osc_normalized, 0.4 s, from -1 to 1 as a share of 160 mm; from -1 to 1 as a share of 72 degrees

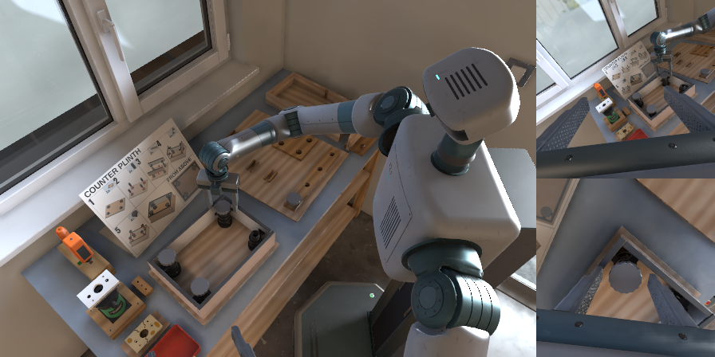R 565 -248 122, 0 0 -100, -99 12 0, 78. L 506 322 546, 44 -80 -41, -90 -38 -21, 128. Base. Camera 383 482 1205, 2 -62 -78, -100 -4 0

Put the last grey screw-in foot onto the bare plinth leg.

[-0.034, -0.011, 0.128, -0.001, -0.006, 0.047, -0.22, 0.000, 0.000, 0.000, 0.000, 0.000, 0.000, -1.00, 0.000, 0.000, 0.000]
